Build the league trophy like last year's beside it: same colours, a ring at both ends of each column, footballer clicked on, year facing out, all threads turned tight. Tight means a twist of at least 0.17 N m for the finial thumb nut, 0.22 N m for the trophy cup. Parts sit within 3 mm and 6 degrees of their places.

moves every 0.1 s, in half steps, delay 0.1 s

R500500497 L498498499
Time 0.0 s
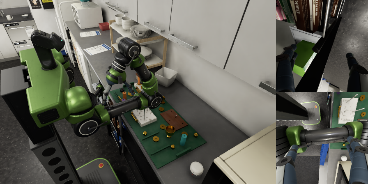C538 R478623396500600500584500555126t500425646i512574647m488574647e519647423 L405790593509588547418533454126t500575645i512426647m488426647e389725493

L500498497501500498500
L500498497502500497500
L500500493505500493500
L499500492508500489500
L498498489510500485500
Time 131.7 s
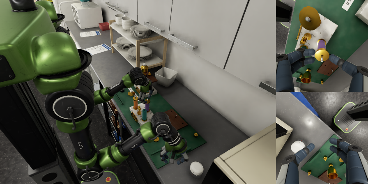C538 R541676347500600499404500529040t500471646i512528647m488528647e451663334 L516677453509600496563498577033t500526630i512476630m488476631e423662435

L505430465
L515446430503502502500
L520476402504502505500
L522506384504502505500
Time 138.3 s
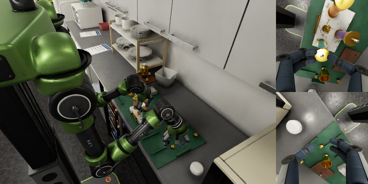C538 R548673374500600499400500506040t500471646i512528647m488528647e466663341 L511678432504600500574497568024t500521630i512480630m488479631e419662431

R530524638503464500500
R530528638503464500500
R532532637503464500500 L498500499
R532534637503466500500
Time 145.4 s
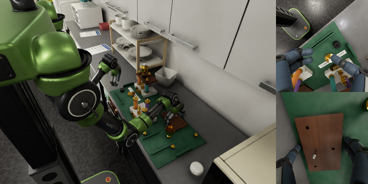C538 R562706435500600500412500453114t500434646i512565646m488565647e486653365 L461677500501600500527500596040t500529630i512472630m488472631e402663431

Rt500505500m500495500
Rt500505500i500494500m500495500
Rt500505500i500494500m500495500
Rt500505500i500494500m500495500
Rt500499500i500499500m500494500
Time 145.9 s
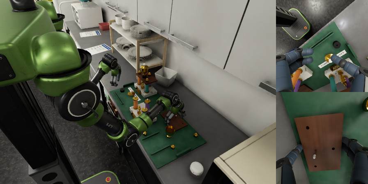C538 R562706435500600500412500453101t500440645i512558646m488559646e486653365 L461677500501600500527500596040t500529630i512472630m488472631e402663431

Rm500494500
Rt500504501i500496501m500497501
Rt500512501i500491501m500494501
Rt500519501i500487501m500490501
Rt500520501i500485501m500487501
R500498497i500484501m500486501
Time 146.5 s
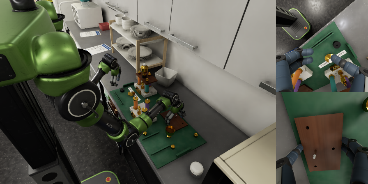C538 R562706435500600500412500453099t500442645i512558646m488558646e486653366 L461677500501600500527500596040t500529630i512472630m488472631e402663431

R500488497t500518501
R498478499500504500500
R495468504501522498500 L498498496
R490464510501544498500
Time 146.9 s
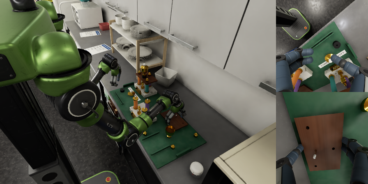C538 R562703436500600500409500459099t500442645i512558646m488558646e486653366 L461677500501600500527500596040t500529630i512472630m488472631e402663431

R484466516500566500500
R483472520500580500500
R481478523500588500500
R484482523498592499500
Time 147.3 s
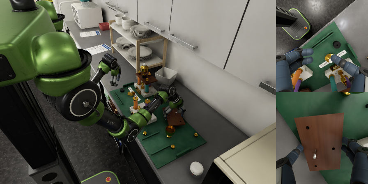C538 R560699439500600500400500496099t500442645i512558646m488558646e486650372 L461677500501600500527500596040t500529630i512472630m488472631e402663430

R483484525500592500500
R482486522500592500500
R482488522500592500500
R482490522500592500500
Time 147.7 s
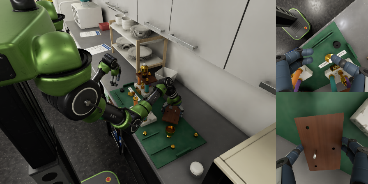C538 R557697443500600501415499553099t500442645i512558646m488558646e490644381 L461677500501600500527500596040t500529630i512472630m488472631e402663430

R482494522500588500500
R485498519500584500500
R485502514498566499500
R490504508498546499500
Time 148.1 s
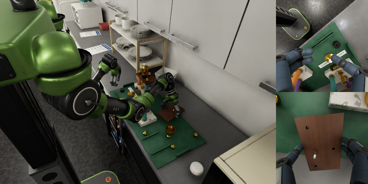C538 R554697447500600500447500585099t500442645i512558646m488558646e494635390 L461677500501600500527500596040t500529630i512472630m488472631e402663430

R493504503500526500500
hold
hold
hold
